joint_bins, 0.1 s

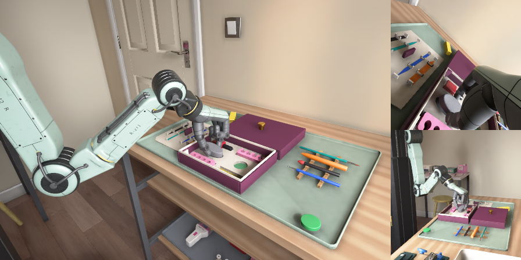R joints 18 4 124 16 -89 -29, 555 -85 42, 9 -9 -99, 97 25 7, 18, tips 19 30 149, 20 81 150, 8 54 76, -14 52 68. Torso joints 574. Camera 206 -623 422, 42 79 -45, 86 -50 -7

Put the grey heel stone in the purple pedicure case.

128 128 128 128 128 128 6 128 128 128 128 128 128 128 128 128 128 128 128 128
